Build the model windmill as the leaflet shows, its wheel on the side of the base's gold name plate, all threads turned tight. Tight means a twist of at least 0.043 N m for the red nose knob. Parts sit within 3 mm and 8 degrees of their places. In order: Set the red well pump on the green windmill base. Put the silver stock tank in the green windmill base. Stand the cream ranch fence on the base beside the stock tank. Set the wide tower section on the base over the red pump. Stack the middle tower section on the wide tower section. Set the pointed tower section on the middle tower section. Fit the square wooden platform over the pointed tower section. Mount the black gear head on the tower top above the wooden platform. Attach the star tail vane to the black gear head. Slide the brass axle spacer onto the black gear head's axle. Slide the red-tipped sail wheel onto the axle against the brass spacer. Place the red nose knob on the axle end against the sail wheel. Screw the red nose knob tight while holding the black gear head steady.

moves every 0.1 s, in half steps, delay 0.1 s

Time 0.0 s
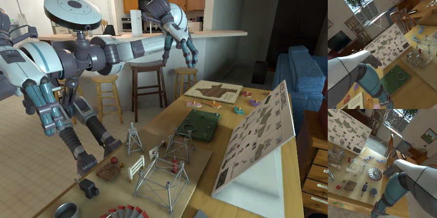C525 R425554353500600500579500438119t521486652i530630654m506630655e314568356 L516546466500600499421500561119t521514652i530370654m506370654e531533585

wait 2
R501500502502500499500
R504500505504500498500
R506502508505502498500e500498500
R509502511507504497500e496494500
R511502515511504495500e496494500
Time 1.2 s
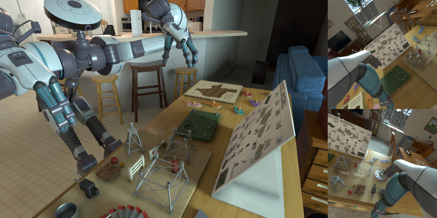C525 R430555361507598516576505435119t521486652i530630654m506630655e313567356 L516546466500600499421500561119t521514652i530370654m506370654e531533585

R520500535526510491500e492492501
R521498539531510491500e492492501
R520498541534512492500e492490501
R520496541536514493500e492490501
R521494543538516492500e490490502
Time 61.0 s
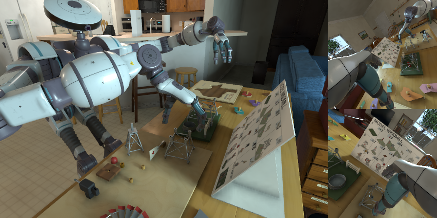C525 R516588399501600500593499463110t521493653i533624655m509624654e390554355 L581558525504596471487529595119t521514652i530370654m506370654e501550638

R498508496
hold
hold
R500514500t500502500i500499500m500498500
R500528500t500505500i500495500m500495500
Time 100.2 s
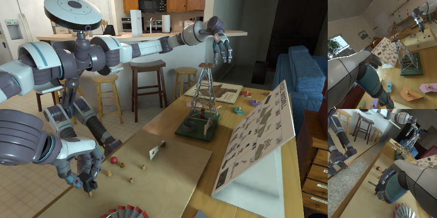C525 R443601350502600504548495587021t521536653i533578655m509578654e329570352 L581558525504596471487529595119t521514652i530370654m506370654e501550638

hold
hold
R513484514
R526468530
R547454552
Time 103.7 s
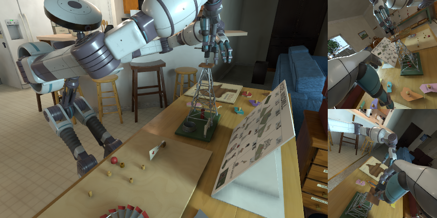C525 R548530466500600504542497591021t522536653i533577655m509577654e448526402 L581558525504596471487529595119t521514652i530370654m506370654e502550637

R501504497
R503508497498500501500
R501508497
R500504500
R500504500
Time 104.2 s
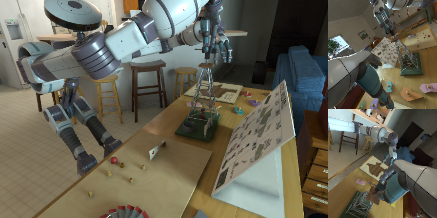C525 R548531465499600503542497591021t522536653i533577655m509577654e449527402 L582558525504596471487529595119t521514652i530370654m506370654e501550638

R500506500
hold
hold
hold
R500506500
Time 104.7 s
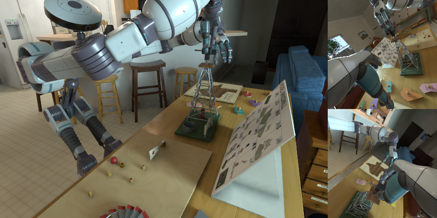C525 R548532465499600503542497591021t522536654i533577655m509577654e449528402 L582558525504596471487529595119t521514652i530370654m506370654e501550638

R500514500
R500518500
R500516500497500499500
R498516501
R499514503
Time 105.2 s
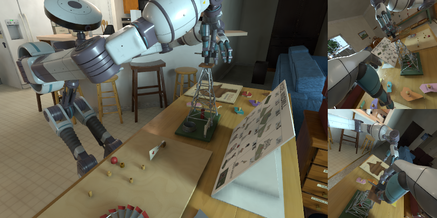C525 R548536465500600502542498591021t522536654i533577655m509577654e448530401 L582558525504596471487529595119t521514652i530370654m506370654e501550638

R500510500
hold
Rt500512497i499494498m500495498
hold
Rt500509498i499495499m500496499
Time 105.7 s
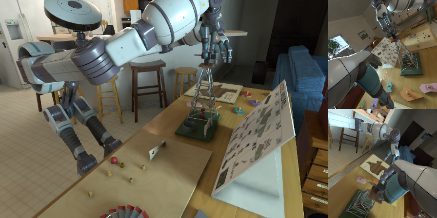C525 R548538466500600502542498591021t522536653i533577655m509577654e448531400 L581558525504596471487529595119t521514652i530370654m506370654e501550638

Rt500503500i500499500m500499500
Rt501500500i500501500m499500500
Rt500499500m500501500
Ri500501500
Rt500499500i500501500m500501500
Rt500497500i500503500m500503500
Rt500493500i500507500m500508500
Rt500492500i500509500m500510500
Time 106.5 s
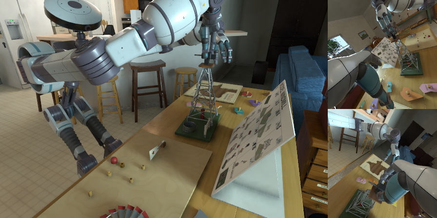C525 R548538466500600502542498591026t522533654i533580655m509580655e448531400 L581558525504596471487529595119t521514652i530370654m506370654e501550638

Rt500495500m500507500
hold
hold
hold
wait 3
R500476500
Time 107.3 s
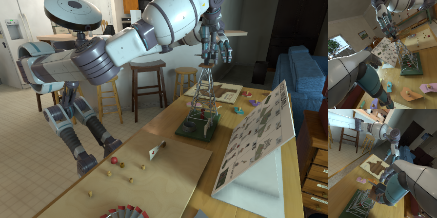C525 R548538466500600502542498591042t521526654i533589655m509589655e448531400 L581558525504596471487529595119t521514652i530370654m506370654e501550638

R500450500e500462515
R497420497500502500500
R488408488497508499500
R467438464494524496500
R448484440491542495500e425482413
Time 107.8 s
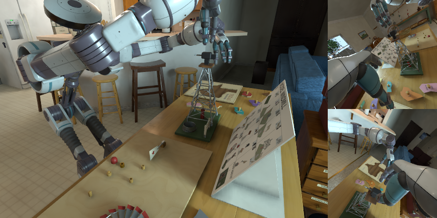C525 R547521464500600501546499589042t521526654i533589655m509589655e448521404 L581558525504596471487529595119t521514652i530370654m506370654e501550638

R438538422490550493500e405508387
R436574423492550492500e401526388
R439592431493548494500e402532401
R442594433491548495500e407526418
R442592433491546495500e410524430
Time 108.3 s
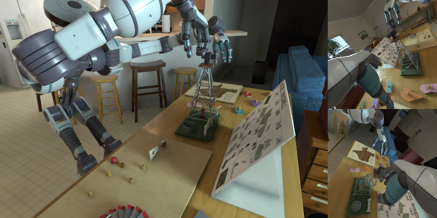C525 R531536445504599491580502560042t521526654i533589655m509589655e425523378 L581558525504596471487529595119t521514652i530370654m506370654e501550638

R442590433491546495500e412522438
R442592432491548495500e418520448
R442594432491548495500e423522455
R442594432491546495500e430524461
R444592433489546496500 Le500498500
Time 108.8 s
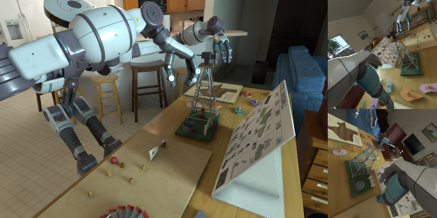C525 R515561426503598481598500519042t521526654i533589655m509589655e402529362 L581558525504596471487529595119t521514652i530370654m506370654e501550638

R444592433489548496500
R444590433489548494500
R442596432489548496500
R447594434489546496500
R452594440492542497500e475542489
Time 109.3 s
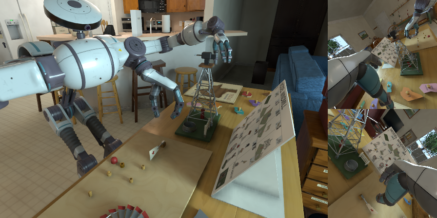C525 R501582409499596473598496480042t521526654i533589655m509589655e387538355 L581558525504596471487529595119t521514652i530370654m506370654e501550638

R460588450492536497500e481534491
R473572464493524499500
R485554480496514500500
R495530493
hold
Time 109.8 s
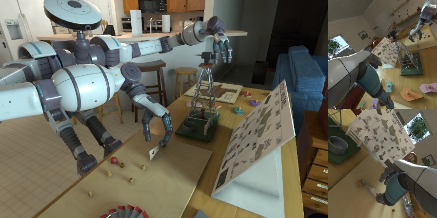C525 R491604398494595469588491454042t521526654i533589655m509589655e382548353 L581558525504596471487529595119t521514652i530370654m506370654e501550638

hold
hold
R500514500498500501500t500506500i500497500m500497500
R501528502t500509500i500494500m500494500
R501534502i500491500m500491500
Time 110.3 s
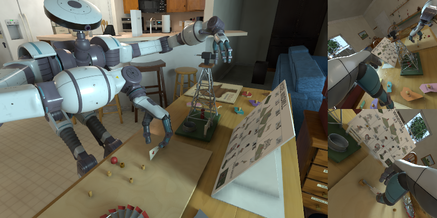C525 R491606398493595468588491454038t522529654i533588655m509588655e383549353 L581558525504596471487529595119t521514652i530370654m506370654e501550638

R500530500t500507500i500494500m500494500
R500528500t500506500i500494500m500494500e503508501
R500524500t500502499i500498499m500498499
R500514500t500506498i500496499m500496499
Rt500501500i500499500m500499500
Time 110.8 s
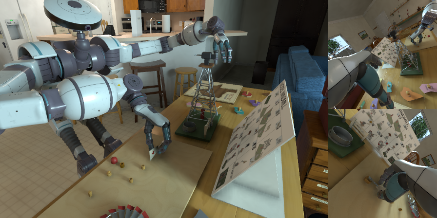C525 R492614398493594468588491454019t522538653i533578654m509579654e383552353 L581558525504596471487529595119t521514652i530370654m506370654e501550638

Rt500505499i500498500m500498499
Rt500507498i500497499m500497498
Rt499500500i500499500m500499500
Rt500501501i500497500m500497501
Ri500498501
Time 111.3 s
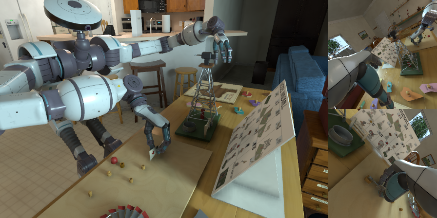C525 R492614398493595468588491454010t522545652i533575654m509575653e383553353 L581558525504596471487529595119t521514652i530370654m506370654e501550638

Rt500502501i500496501m500496501
Rt500504500i500496500m500495500
Rt500505500i500494500m500495500
Rt500505500i500494500m500494500
Rt500504500i500495500m500495500
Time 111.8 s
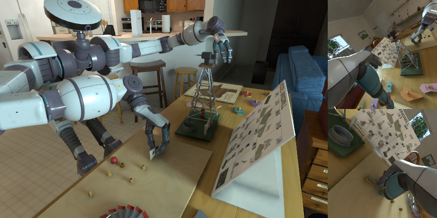C525 R492614398493595468588491454002t522547653i533570655m509569655e383553353 L581558525504596471487529595119t521514652i530370654m506370654e501550638

R500498500t500501499i500498499m500499499
R500492500t500506497i499497498m500499498
R500484500t501511496i499496498m500497498
R500474500498500501500t501512496i499495498m500496498
R501470502
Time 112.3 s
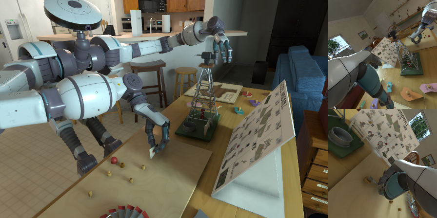C525 R491612398493595468588491454000t521549653i533568655m509568654e383552353 L581558525504596471487529595119t521514652i530370654m506370654e501550638

R501468502t501510497i499494498m499495498
R500472500
R500482500e497484499
hold
hold
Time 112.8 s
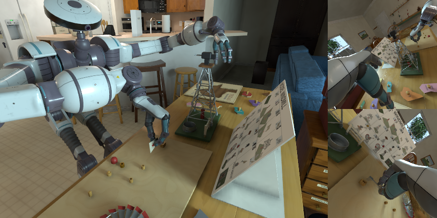C525 R492605398493594467588491454000t521549653i534567655m509567654e383548353 L581558525504596471487529595119t521514652i530370654m506370654e501550638

R500502500
R503498501500498500500
R510480509500494500500
R521458517500486500500
R540434533500474500500
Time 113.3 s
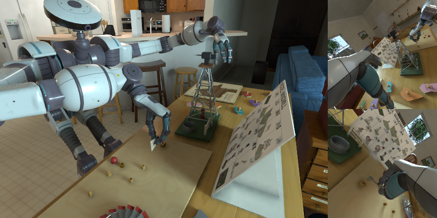C525 R493602399494594467590491457000t521549653i534567655m509567654e384547353 L581558525504596471487529595119t521514652i530370654m506370654e501550638

R554420544498466501500e529456511
R564412553498460501500e535448515
R568410555499458503500e541454519
R570408555499456503500e542458521
R570408555500456500500e543462523
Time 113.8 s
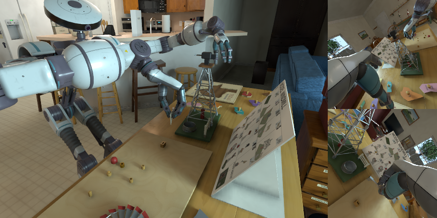C525 R509580412504594465599492489000t521549653i534567654m509567654e392537357 L582558525504596471487529595119t521514652i530370654m506370654e501550638

R572408556500456500500e544464525 Le500502500
R572408556500454500500e544466526
R572406556500454500500
R570408555500456500500
R572410554500456500500
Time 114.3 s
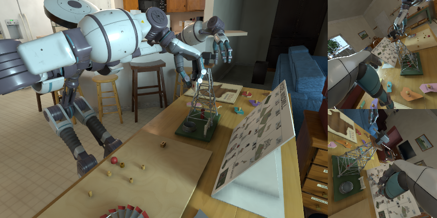C525 R529556427516594468595494530000t521549653i534567654m509567654e405526365 L581558525504596471487529595119t521514652i530370654m506370654e501550638

R572408554499456498500e564474546
R572410554499456498500e566474552
R572408554500456500500e572478560
R572410554500456500500e579480570
R572412556498456501500e582480582
